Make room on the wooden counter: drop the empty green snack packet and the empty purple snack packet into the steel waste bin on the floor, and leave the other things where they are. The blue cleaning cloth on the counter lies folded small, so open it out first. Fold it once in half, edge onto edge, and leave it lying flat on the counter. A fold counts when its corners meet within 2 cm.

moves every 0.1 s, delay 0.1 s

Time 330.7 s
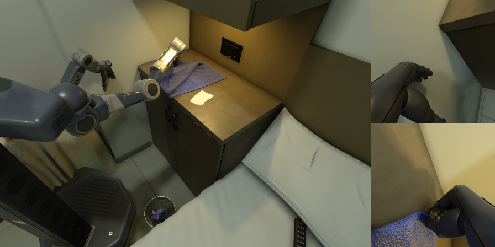C546 R486643527534584542431492572000t514540624i522553626m504540622r487548621l473549609e458618421 L393648480500600500486500401096t515512623i521394624m504394625r487393622l472396602e349653418

hold
R500502498
R502492497
R506478495
R507467495t505536481m501497498
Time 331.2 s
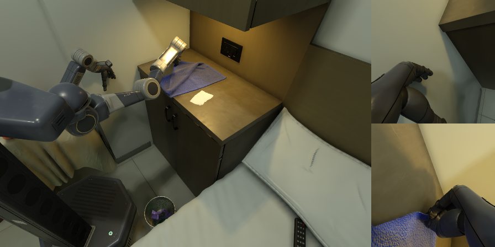C546 R488640526534584541431493572000t515540624i522553626m504541622r487548621l473549609e459615421 L394648480500600500487500401096t515512623i521394624m504394625r487393622l472396602e349653418

R506467494t504529487i497480491m500499499
R503479496t503521492i498484494m500501501
R501492498t502519493i498485494
hold
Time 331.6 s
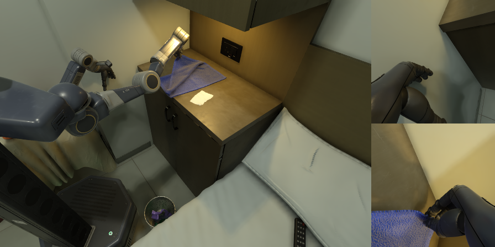C546 R490631525534584541431493572000t515540625i524553626m504542623r487548621l473549609e459608422 L393648480500600500487500401096t515512623i521394624m504394625r487393622l472396602e349653418

R498499499t502520492i496484494
hold
hold
R507487493503506503500
